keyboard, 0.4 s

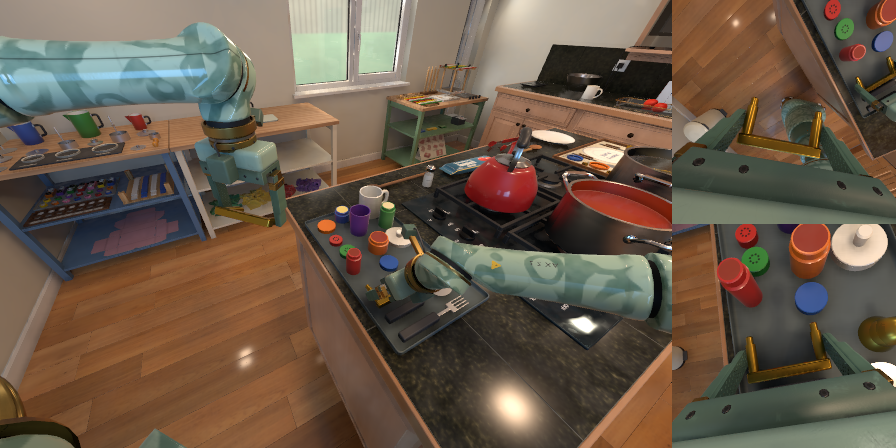R 126 469 354, -24 86 46, 88 -1 47, 103. L -146 255 350, 0 100 -1, 94 0 -35, 103. Base. Head 21 39. Camera 503, 0 63 78, 100 0 0

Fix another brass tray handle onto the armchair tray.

R> d42 r55 s31 k5 e10 j1 x10 L> x10
